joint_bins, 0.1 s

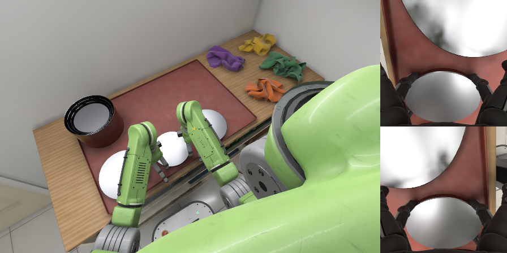R joints 1 -32 53 80 135 126 -34, 391 -207 19, 0 -1 -100, -98 21 0, 126, tips 18 -95 134, 18 99 132, -18 57 146, -18 -61 146. L joints -37 -6 28 83 131 133 0, 391 -30 19, 0 1 -100, 98 21 0, 126, tips 18 98 131, 18 -104 128, -18 -56 146, -18 59 146. Torso joints 799. Base. Head -30 60. Camera 90 -34 779, 43 -25 -87, -50 -87 0

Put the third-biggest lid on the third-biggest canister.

128 128 128 128 128 128 128 255 128 128 128 128 129 127 129 127 128 128 128 128 128 128 128 128 128 128 128 255 128 128 128 128 128 128 129 128 128 129 128 128 128 128 128 128 128 128
